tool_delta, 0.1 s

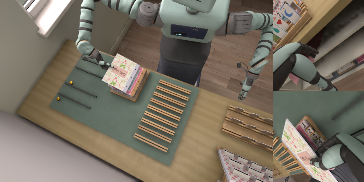R -239 943 535, 91 4 -41, -9 99 -10, 0, tips 13 31 104, 17 43 104, 4 41 104. L 523 1111 426, 0 100 1, 27 -1 96, 81, tips 13 10 103, 18 -89 104, 3 -90 105. Base. Camera 1832, -10 92 37, 99 10 0

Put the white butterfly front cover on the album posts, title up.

R501495524500500500500t500512496i500496498m500497498 B500500500
